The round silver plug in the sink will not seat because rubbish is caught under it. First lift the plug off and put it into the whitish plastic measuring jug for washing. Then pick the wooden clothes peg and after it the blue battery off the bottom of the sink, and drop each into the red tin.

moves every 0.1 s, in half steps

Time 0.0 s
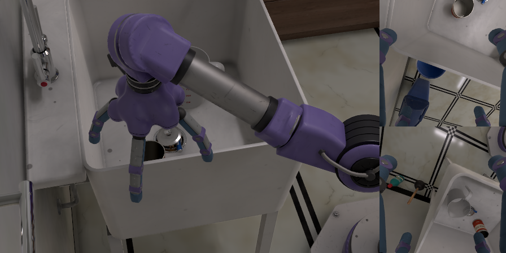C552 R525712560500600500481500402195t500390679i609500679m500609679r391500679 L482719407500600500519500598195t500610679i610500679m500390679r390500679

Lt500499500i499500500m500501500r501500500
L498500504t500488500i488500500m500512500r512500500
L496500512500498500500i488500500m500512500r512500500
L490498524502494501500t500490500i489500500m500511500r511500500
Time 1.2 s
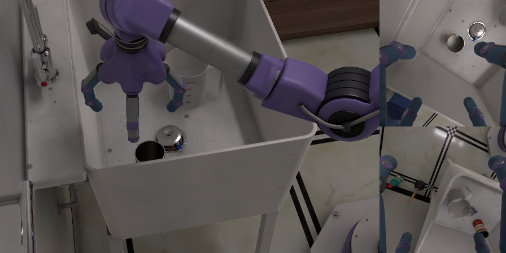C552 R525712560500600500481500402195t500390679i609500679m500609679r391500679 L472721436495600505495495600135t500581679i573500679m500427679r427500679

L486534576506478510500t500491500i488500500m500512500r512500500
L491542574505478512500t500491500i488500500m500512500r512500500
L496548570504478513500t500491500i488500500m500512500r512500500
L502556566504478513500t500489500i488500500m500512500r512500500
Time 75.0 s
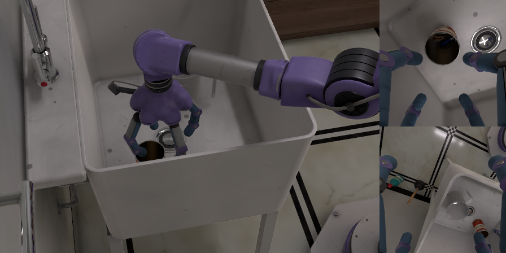C552 R525712560500600500481500402195t500390679i609500679m500609679r391500679 L488767448505600492452510587103t500561679i561500679m500439679r439500679

L555446528t500513500i513500500m500487500r486500500
L559446530t500505500i506500500m500494500r494500500
L559450530t500514500i515500500m500485500r485500500
L555452528t500505500i505500500m500495500r495500500
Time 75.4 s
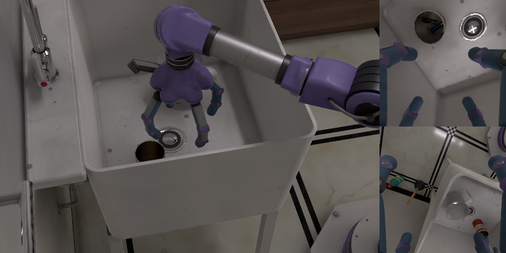C552 R525712560500600500481500402195t500390679i609500679m500609679r391500679 L500756454505600492452509587125t500573679i572500679m500428679r428500679

L546460524t500515500i515500500m500485500r485500500
L539468520t500505500i505500500m500495500r495500500
L527478514t500515500i516500500m500484500r484500500
L518484509t500523500i523500500m500477500r477500500
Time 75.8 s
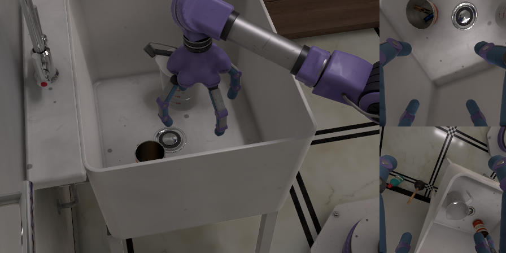C552 R525712560500600500481500402195t500390679i609500679m500609679r391500679 L508749458505600492452510587150t500585679i584500679m500416679r415500679

L507492504i523500500m500477500r477500500
L504498502t500513500i517500499m500483499r483500499
Lt500505500
Lt500505500
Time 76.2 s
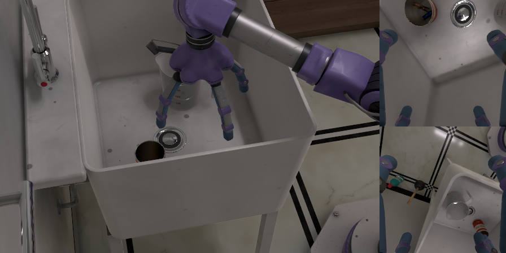C552 R525712560500600500481500402195t500390679i609500679m500609679r391500679 L509748459506599491452510587195t500608679i609500679m500391679r390500679

hold
Lt500501499
Lt500499500
hold
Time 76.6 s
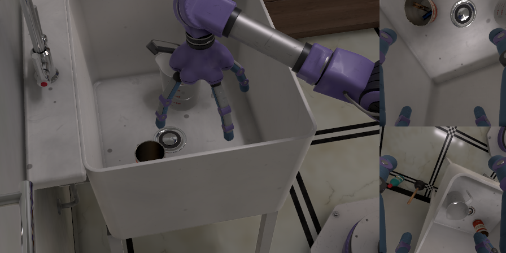C552 R525712560500600500481500402195t500390679i609500679m500609679r391500679 L509748459506599491452510587195t500610679i610500679m500390678r390500678

hold
hold
hold
hold
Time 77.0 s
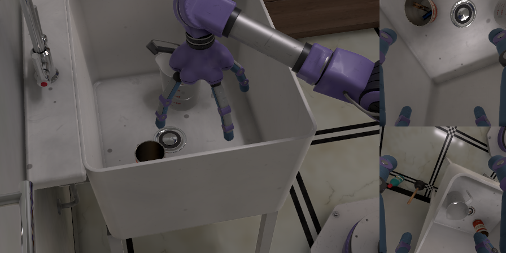C552 R525712560500600500481500402195t500390679i609500679m500609679r391500679 L509748459506599491452510587195t500610679i610500679m500390678r390500678

hold
hold
hold
hold
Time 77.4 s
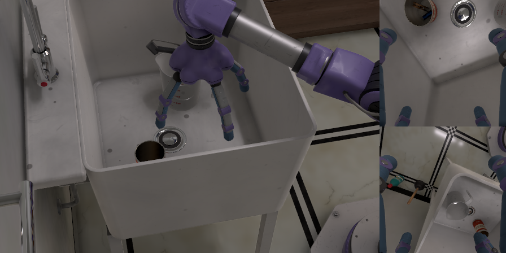C552 R525712560500600500481500402195t500390679i609500679m500609679r391500679 L509748459506599491452510587195t500610679i610500679m500390678r390500678

done
